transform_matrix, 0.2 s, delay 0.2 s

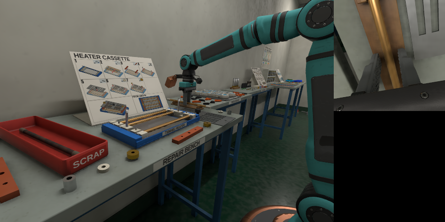R 692 181 24, -1 0 -100, -44 90 0, 27. Camera -136 673 217, 89 -39 -25, -40 -92 3
matrix: -0.897 -0.442 -0.007 0.692 -0.442 0.897 -0.003 0.181 0.007 0.001 -1.000 0.024; gripper: 0.027

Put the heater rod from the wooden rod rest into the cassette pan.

matrix: -0.897 -0.442 -0.007 0.692 -0.442 0.897 -0.003 0.182 0.008 0.001 -1.000 0.029; gripper: 0.000
